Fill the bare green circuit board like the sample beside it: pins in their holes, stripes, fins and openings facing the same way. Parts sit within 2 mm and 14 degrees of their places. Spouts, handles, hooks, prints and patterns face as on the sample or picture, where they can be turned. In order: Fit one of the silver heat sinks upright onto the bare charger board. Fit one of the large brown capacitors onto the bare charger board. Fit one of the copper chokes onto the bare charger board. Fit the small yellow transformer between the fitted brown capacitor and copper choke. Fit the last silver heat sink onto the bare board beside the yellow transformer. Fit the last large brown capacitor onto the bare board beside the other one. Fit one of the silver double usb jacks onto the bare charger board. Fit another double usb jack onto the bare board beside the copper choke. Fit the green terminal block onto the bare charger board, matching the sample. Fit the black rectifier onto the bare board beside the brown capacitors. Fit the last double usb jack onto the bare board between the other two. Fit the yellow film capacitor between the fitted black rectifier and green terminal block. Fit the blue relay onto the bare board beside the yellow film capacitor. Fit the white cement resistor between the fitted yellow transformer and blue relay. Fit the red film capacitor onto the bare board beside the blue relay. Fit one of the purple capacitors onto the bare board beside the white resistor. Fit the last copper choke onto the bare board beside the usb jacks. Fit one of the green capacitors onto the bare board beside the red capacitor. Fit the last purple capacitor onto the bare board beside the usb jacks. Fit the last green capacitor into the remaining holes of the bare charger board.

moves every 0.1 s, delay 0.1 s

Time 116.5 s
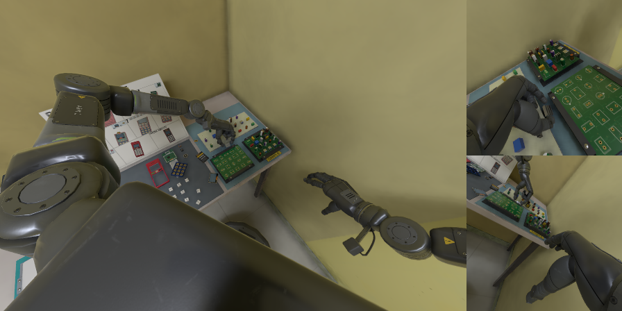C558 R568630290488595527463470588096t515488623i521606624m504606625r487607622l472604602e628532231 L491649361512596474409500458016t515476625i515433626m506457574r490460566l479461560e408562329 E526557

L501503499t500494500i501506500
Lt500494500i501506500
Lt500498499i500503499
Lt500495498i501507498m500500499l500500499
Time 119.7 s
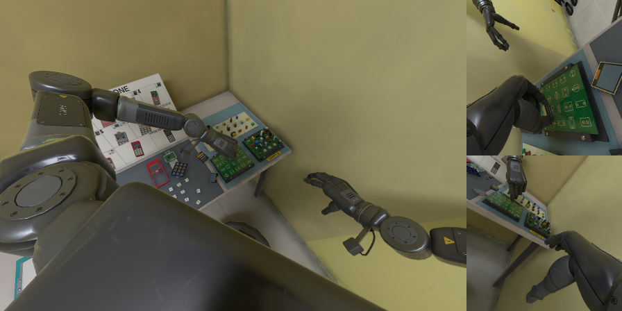C558 R568629291488595527463470588096t515488623i521606624m504606625r487607622l472604602e628532231 L495643340524591535418500557010t516472625i516439625m507455562r490458556l478458551e401558325 E526557

L500504500501501500500
hold
hold
L500499499
hold
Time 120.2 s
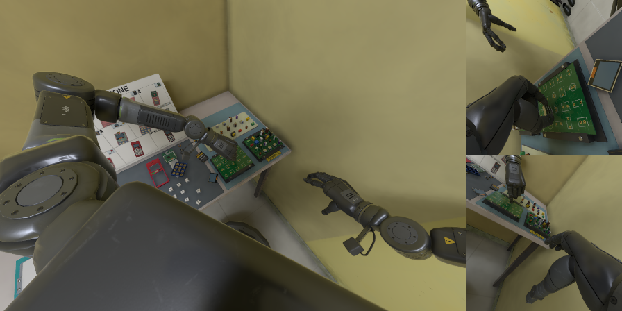C558 R568629291488595527463470588096t515488623i521606624m504606625r487607622l472604602e628532231 L495645340525590535419500558010t516472625i516439625m507455562r490458556l478458551e401559325 E526557

hold
L500502499502500498500
L499504499503500497500
L499503499503500497500
L499502499503500497500
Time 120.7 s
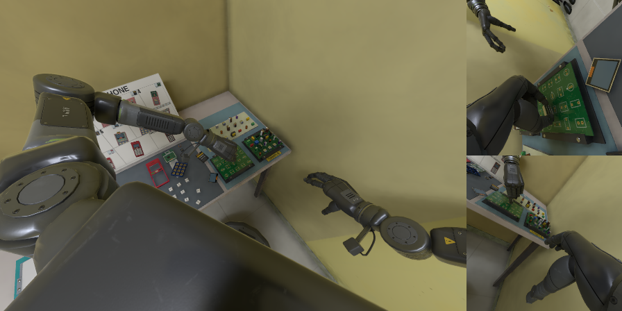C558 R568629291488595527463470588096t515488623i521606624m504606625r487607622l472604602e628532231 L495646339527588538419500558010t516472625i516439625m507455562r490458556l478458551e401560325 E526557

L499502499
L500501499501500499500
hold
hold
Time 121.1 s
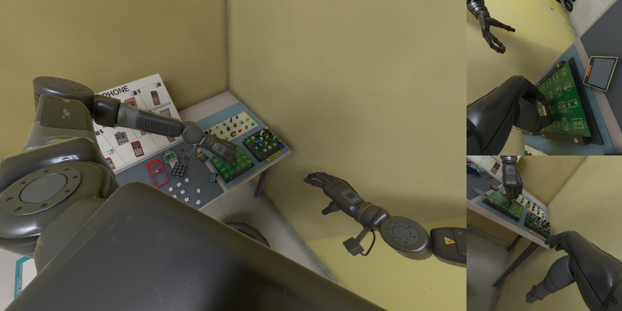C558 R568629291488595527463470588096t515488623i521606624m504606625r487607622l472604602e628532231 L495647339530587540419501558010t516472625i516439625m507455562r490458556l478458551e400561324 E526557

hold
L500498500t501494499i500506499
L500497500t501500500i500501500
Lt500501500i500499500
Lt499502500i500499500
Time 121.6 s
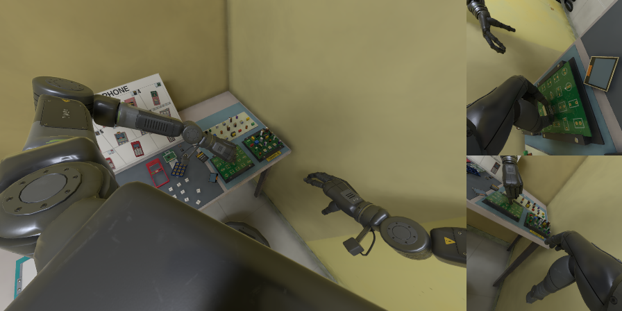C558 R568629291488595527463470588096t515488623i521606624m504606625r487607622l472604602e628532231 L495646339530587540419501558011t516472625i515438626m507455562r490458556l478458551e400560324 E526557

Lt499502500i500498500
Lt500503500i500497500
L500498499t500505500i500493500m500501504r500500503l500501503
L500497499t500503500m500501506r500501504
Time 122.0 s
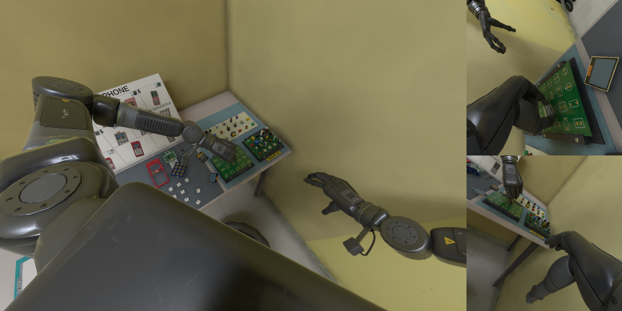C558 R568629291488595527463470588096t515488623i521606624m504606625r487607622l472604602e628532231 L495646339530587540419501558016t515476625i515435626m507455562r490458556l478458551e400560324 E526557

L500494500m500500506r500502507l501502506
L500491500t500499500m499500506
L500488500500499500500m499500506r500501504l500500503
L500487499500498500500m500501504l500500502
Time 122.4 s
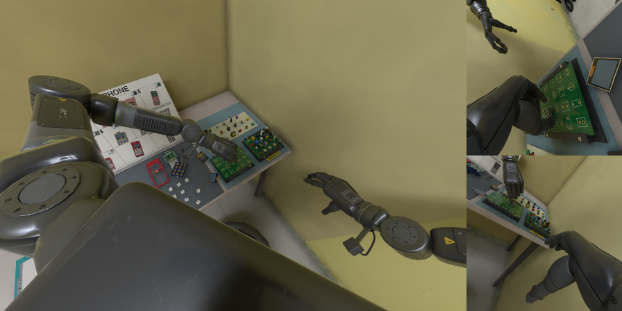C558 R568629291488595527463470588096t515488623i521606624m504606625r487607622l472604602e628532231 L495643339530587540418501558020t515478625i515429626m506456571r490460563l479461557e399559323 E526557

L500492499501494500500m500500502r500500502
L501496499502491499500m500500501e496502496
L503499497502489499500l500500501e492515491
L502500498502486499500
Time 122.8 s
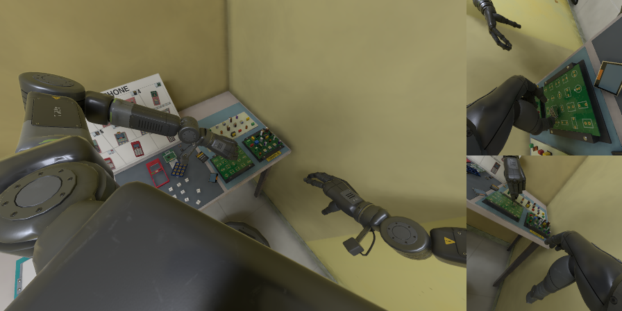C558 R568630291488595527463470588096t515488623i521606624m504606625r487607622l472604602e628532231 L495641339526586544413501550019t515477625i515429626m506457574r490460566l479461559e396561321 E526557

L501499499502485499500
L501499499503483499500
L503500499504480499500
L504499500504477499500
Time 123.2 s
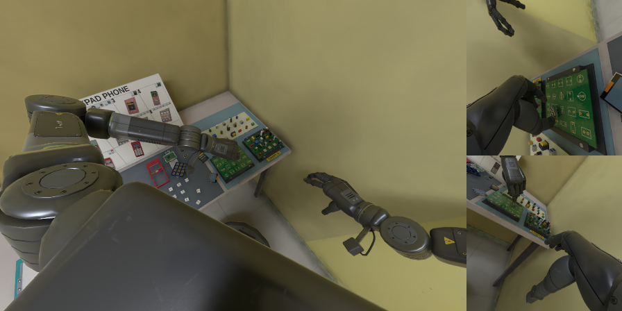C558 R568630291488595527463470588096t515488623i521606624m504606625r487607622l472604602e628532231 L495641339515584552404500527019t515477625i515429626m506457574r490460566l478460559e394571316 E526557

L504499500505476499500
L504499500505476500500
L504499500505476500500
L504499500505476500500
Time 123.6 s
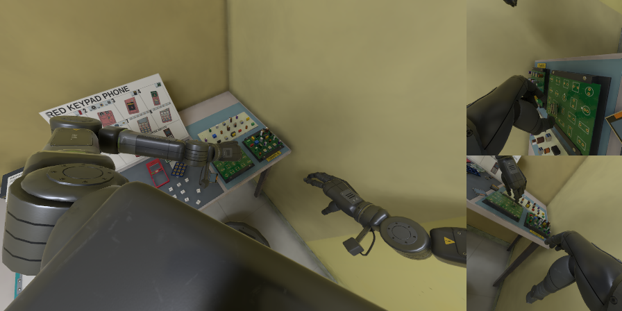C558 R568630291488595527463470588096t515488623i521606624m504606625r487607622l472604602e628532231 L496641339498581559400500496019t515477625i515429626m506457574r490460566l478460559e398581315 E526557

L504500500504476501500
L504500500504476502500
L503501500504477503500
L504500500503476503500
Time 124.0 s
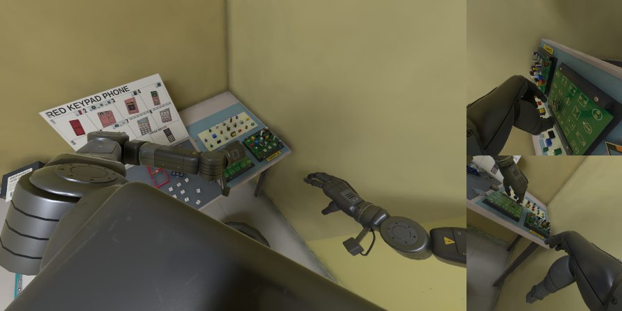C558 R568630291488595527463470588096t515488623i521606624m504606625r487607622l472604602e628532231 L497641339473576558410501456019t515477625i515429626m506457574r490460566l478460559e413599314 E526557

L504500500503476503500
L503500501503478504500
L503501501503481503500
L502501501502485502500
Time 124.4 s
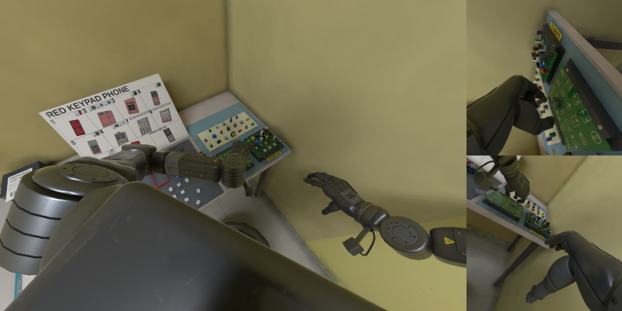C558 R568630291488595527463470588096t515488623i521606624m504606625r487607622l472604602e628532231 L497641339453573549428500431019t515477625i515429626m506457574r490460566l478460559e425607312 E526557

L501501500501491502500
L500500500500496501500
hold
hold
